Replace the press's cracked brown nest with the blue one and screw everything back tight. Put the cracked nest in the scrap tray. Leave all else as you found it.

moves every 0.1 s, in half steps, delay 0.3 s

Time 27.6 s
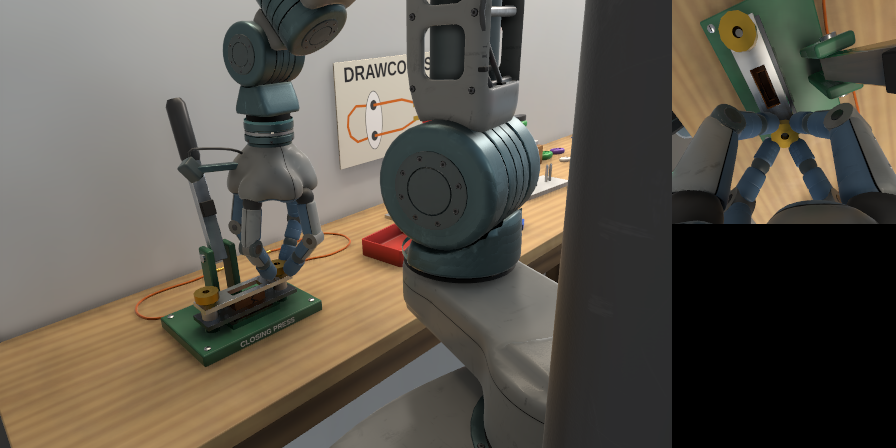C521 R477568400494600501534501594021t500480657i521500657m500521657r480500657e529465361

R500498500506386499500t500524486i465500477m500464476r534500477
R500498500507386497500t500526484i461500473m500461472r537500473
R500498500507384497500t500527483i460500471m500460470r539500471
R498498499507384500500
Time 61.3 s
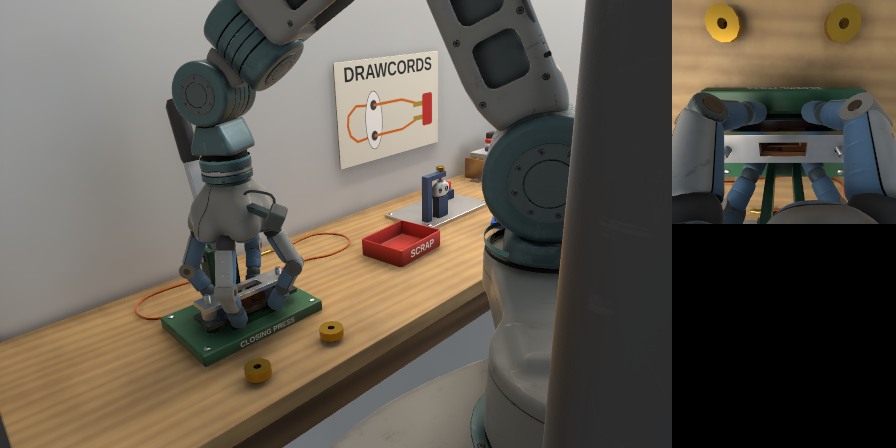C521 R467576392500600500400500507056t500462657i538500657m500537657r462500657e524470371

R502450497
R511464488
R523482472
R541496453
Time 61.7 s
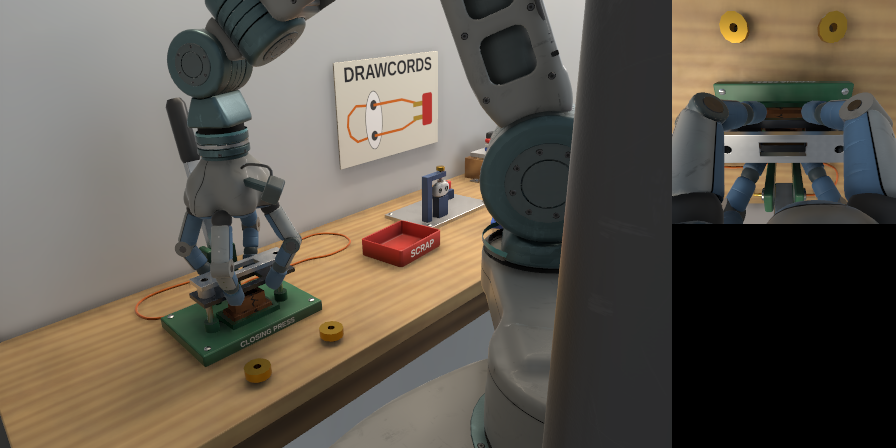C521 R467566392499600500400499507056t500462657i538500657m500537657r462500657e529468370

R557498435
R561504430
R554514436
R540538452
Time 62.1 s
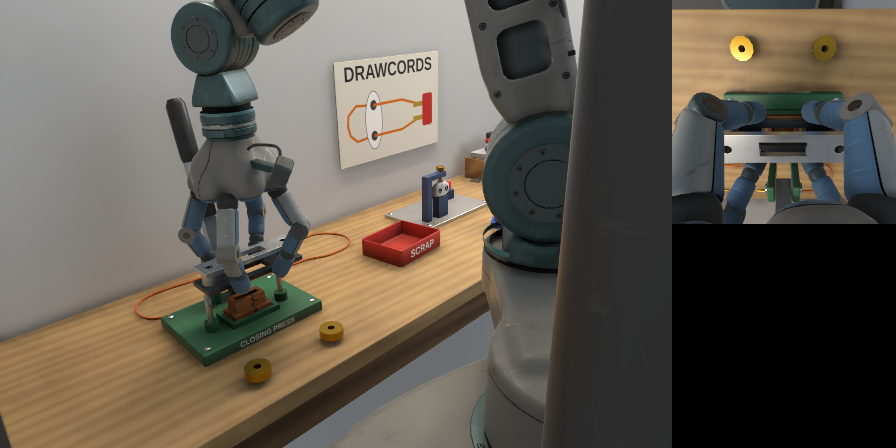C521 R473563384500600501400500507056t500462657i538500657m500537657r462500657e538466366

R524564473
R511570488
R502550497
R501528498
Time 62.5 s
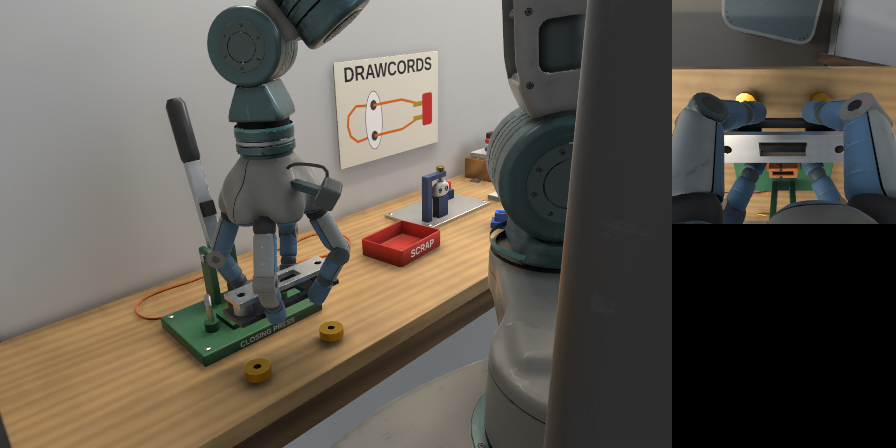C521 R483569373499600501400499507056t500462657i538500657m500537657r462500657e543465364

R500516500
R500510500
hold
hold
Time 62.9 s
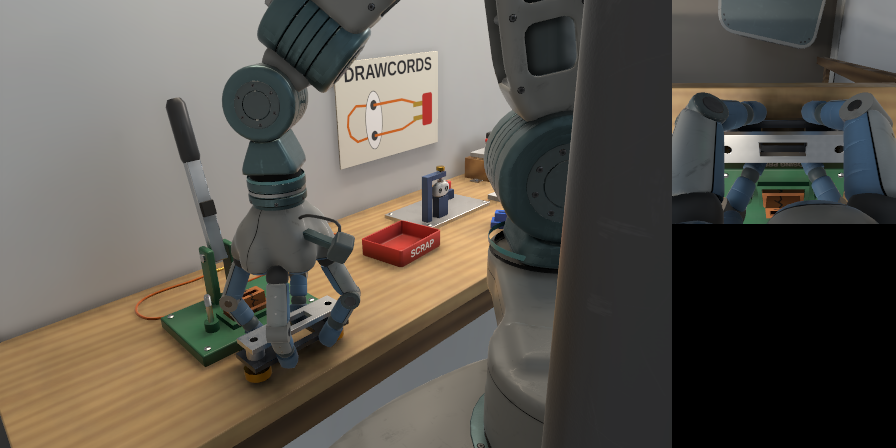C521 R484579372500600500400500507056t500462657i538500657m500537657r462500657e538466364

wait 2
R500500500t500505499i491500498m500491498r508500498
Rt500499500i501500500m500499500r501500500
Rt500498500i502500500m500502500r498500500
R500498500t500496500i504500500m500504500r496500500
R500488500t500494500i506500500m500508500r493500500
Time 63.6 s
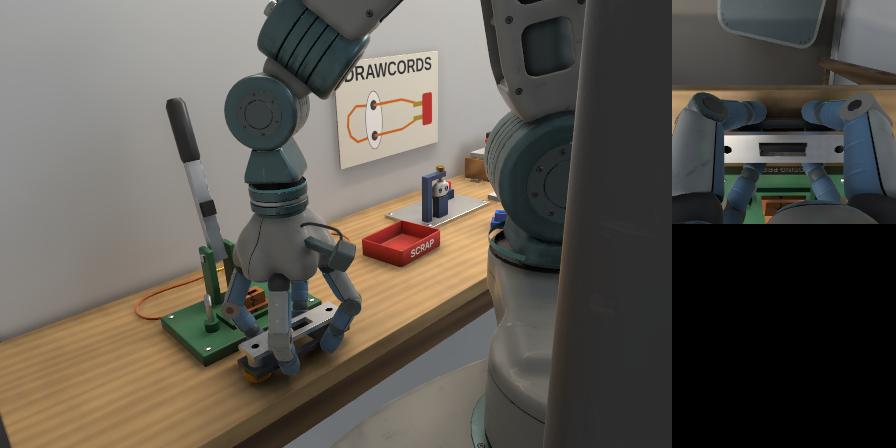C521 R484580372500600500400500507059t500461657i540500657m500538658r461500657e537466364

R500474500t500493500i506500500m500508500r493500500
R500448500t500496500i504500500m500505500r496500500
R498428503t500499500i501500500m500501500
R488436516
R475458531
